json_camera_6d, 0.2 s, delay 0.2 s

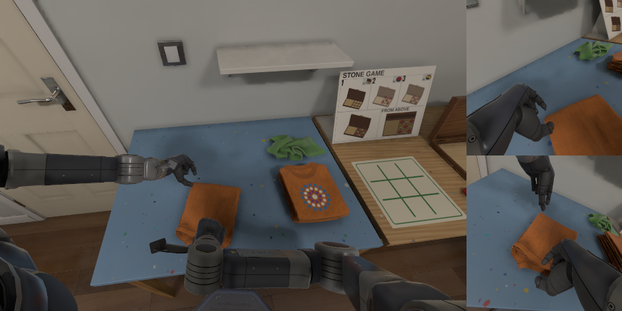R -95 257 597, -21 65 73, 15 -71 69, 15, tips 15 26 124, 15 68 126, 6 44 74, -10 40 66, -21 39 60. L -143 78 694, 40 64 66, -16 75 -64, 18, tips 15 -24 124, 15 -70 125, 7 -43 74, -10 -40 66, -22 -39 59. Base. Camera 1459, 0 -64 -77
{"right": {"position": [-0.095, 0.257, 0.597], "rotation": [-0.965, -0.258, -0.051, 0.154, -0.712, 0.686], "gripper": 0.015, "thumb": [0.015, 0.026, 0.124], "index": [0.015, 0.068, 0.126], "middle": [0.006, 0.044, 0.074], "ring": [-0.010, 0.040, 0.066], "little": [-0.021, 0.039, 0.060]}, "left": {"position": [-0.143, 0.078, 0.694], "rotation": [0.903, -0.148, -0.404, -0.161, 0.755, -0.636], "gripper": 0.018, "thumb": [0.015, -0.024, 0.124], "index": [0.015, -0.070, 0.125], "middle": [0.007, -0.043, 0.074], "ring": [-0.010, -0.040, 0.066], "little": [-0.022, -0.039, 0.059]}, "base": [0.000, 0.000, 0.000]}

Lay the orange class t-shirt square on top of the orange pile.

{"right": {"position": [-0.078, 0.236, 0.570], "rotation": [-0.948, -0.298, -0.109, 0.151, -0.726, 0.671], "gripper": 0.026, "thumb": [0.015, 0.019, 0.124], "index": [0.015, 0.075, 0.126], "middle": [0.006, 0.044, 0.073], "ring": [-0.010, 0.040, 0.065], "little": [-0.021, 0.039, 0.060]}, "left": {"position": [-0.143, 0.078, 0.694], "rotation": [0.903, -0.148, -0.404, -0.161, 0.755, -0.636], "gripper": 0.018, "thumb": [0.015, -0.024, 0.124], "index": [0.015, -0.070, 0.125], "middle": [0.007, -0.043, 0.074], "ring": [-0.010, -0.040, 0.065], "little": [-0.021, -0.040, 0.058]}, "base": [0.000, 0.000, 0.000]}
